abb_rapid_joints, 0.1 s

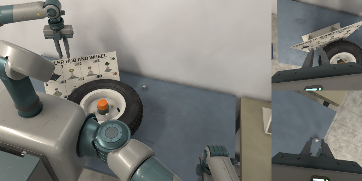R joints 94 118 -120 132 -109 72 -88, 208 -569 60, 0 0 -100, -97 -25 0, 39. L joints 105 44 -92 109 -77 95 -94, 560 218 323, 0 0 -100, 34 -94 0, 27. Torso joints 746. Base. Camera -279 -412 1086, 67 20 -72, 29 -96 1
T_ROB_R: MoveAbsJ [94.4,118.4,-119.7,131.5,-109.4,72.4,-87.6], vmax, fine, tool0;
T_ROB_R: g_MoveTo 38.6;
T_ROB_L: MoveAbsJ [105.2,43.6,-91.7,109.2,-76.9,94.8,-94.0], vmax, fine, tool0;
T_ROB_L: g_MoveTo 26.6;
Set_torso [745.8];
Set_base [0.0,0.0,0.0];

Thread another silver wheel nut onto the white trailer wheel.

T_ROB_R: MoveAbsJ [92.3,116.6,-121.1,130.8,-110.7,69.1,-98.9], vmax, fine, tool0;
Set_base [-0.2,0.0,0.0];
